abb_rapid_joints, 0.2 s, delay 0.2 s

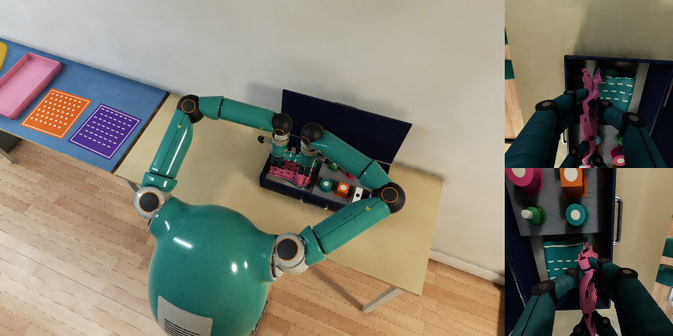R joints 123 74 -77 116 -72 90 69, 447 -174 157, 0 0 -100, -100 -1 0, 0, tips 0 -10 146, 12 3 146, -12 3 147. L joints 140 34 -90 90 -65 82 82, 448 -68 159, 0 1 -100, 100 0 0, 0, tips 0 9 146, 12 -7 147, -12 -7 147. Torso joints 382. Base. Camera -222 -286 1329, 45 22 -87, 38 -92 -4
T_ROB_R: MoveAbsJ [123.1,74.1,-77.4,116.2,-72.2,90.4,69.1], vmax, fine, tool0;
T_ROB_R: g_MoveTo 0.0;
T_ROB_R: Set_thumb [0.0,-10.4,145.9];
T_ROB_R: Set_index [11.5,2.8,146.4];
T_ROB_R: Set_middle [-11.5,2.9,147.0];
T_ROB_L: MoveAbsJ [139.5,33.6,-89.8,89.6,-64.7,82.0,82.3], vmax, fine, tool0;
T_ROB_L: g_MoveTo 0.0;
T_ROB_L: Set_thumb [0.0,9.5,145.7];
T_ROB_L: Set_index [11.5,-7.4,146.6];
T_ROB_L: Set_middle [-11.5,-6.8,146.9];
Set_torso [382.2];
Set_base [0.0,0.0,0.0];

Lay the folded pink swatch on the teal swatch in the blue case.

T_ROB_R: MoveAbsJ [116.7,68.5,-83.0,107.3,-80.4,83.3,63.4], vmax, fine, tool0;
T_ROB_R: Set_thumb [0.0,12.7,133.6];
T_ROB_R: Set_index [11.5,-13.5,138.1];
T_ROB_R: Set_middle [-11.5,-14.6,138.1];
T_ROB_L: MoveAbsJ [131.6,29.6,-93.7,80.9,-70.7,77.3,75.6], vmax, fine, tool0;
T_ROB_L: Set_thumb [0.0,-13.3,133.3];
T_ROB_L: Set_index [11.5,10.3,137.6];
T_ROB_L: Set_middle [-11.5,11.3,137.4];
Set_base [0.0,0.1,0.0];
